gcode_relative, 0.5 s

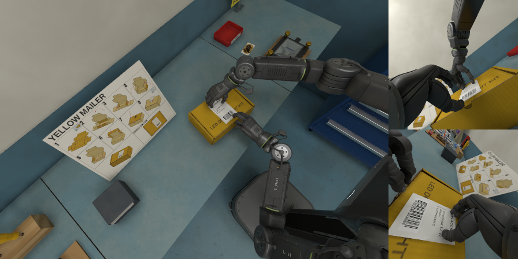R 614 30 91, 1 1 -100, 31 95 1, 39, tips 13 13 104, 17 65 105, 3 65 105, -11 66 102, -23 68 92. L 489 29 118, 73 1 -68, -68 -10 -73, 36, tips 13 -14 104, 20 -63 106, 5 -63 105, -9 -34 55, -18 -33 49. Base. Camera 348 357 800, 31 -22 -93, -64 -77 -3

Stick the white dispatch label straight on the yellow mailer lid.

T1 G91 G1 X0.0 Y0.0 Z0.0 A0.0 B0.0 C0.0 S42.0
T1 M100 (thumb) -0.4 -0.7 1.0
T1 M100 (index) 0.8 0.9 0.9
T1 M100 (middle) 0.0 1.2 1.0
T2 G91 G1 X0.8 Y-0.9 Z-0.1 A0.0 B0.0 C0.0 S36.3
T2 M100 (little) -0.5 0.0 1.1
